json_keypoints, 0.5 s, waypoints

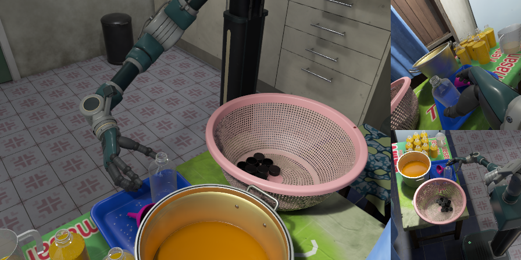R 196 -606 98, 75 52 -40, 58 -81 3, 86, tips 15 -2 124, 20 102 125, 4 96 125, -12 97 122, -28 96 107. Camera 744 -883 670, -63 49 -60, 61 79 0
{"arm": {"points": [105.4, -669.3, 146.2, 164.7, -563.3, 96.3, 226.8, -649.7, 100.0], "thumb": [14.8, -2.2, 124.3], "index": [20.5, 102.1, 125.4], "middle": [3.8, 96.4, 125.1], "ring": [-12.3, 96.9, 121.7], "little": [-27.7, 96.0, 106.6]}}

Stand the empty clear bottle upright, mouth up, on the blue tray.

{"arm": {"points": [48.1, -710.3, 196.6, 107.8, -605.3, 146.7, 168.5, -689.5, 150.1], "thumb": [14.8, -2.3, 124.3], "index": [21.0, 96.4, 125.6], "middle": [3.7, 96.2, 125.1], "ring": [-12.3, 97.1, 121.7], "little": [-28.0, 97.7, 105.8]}}
